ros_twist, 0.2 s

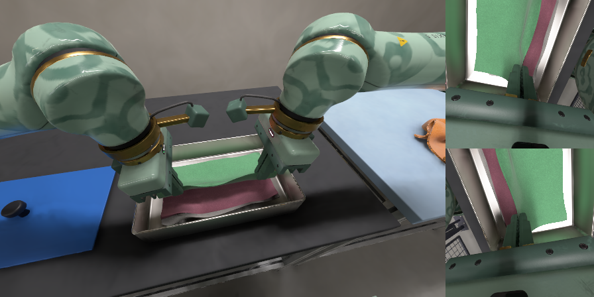R 396 -133 66, 1 17 -98, 100 -1 1, 2. L 396 40 67, 1 -17 -99, -100 1 -1, 2. Base. Camera 227 -16 344, 66 -14 -74, -20 -98 0

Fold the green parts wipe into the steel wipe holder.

right_twist: {linear: {x: -0.057, y: 0.000, z: -0.093}, angular: {x: 0.00, y: 0.00, z: 0.00}}
right_gripper: {position: 0.000}
left_twist: {linear: {x: -0.057, y: -0.001, z: -0.089}, angular: {x: 0.00, y: 0.00, z: 0.00}}
left_gripper: {position: 0.000}
cmd_vel: {linear: {x: 0.000, y: 0.000}, angular: {z: 0.00}}
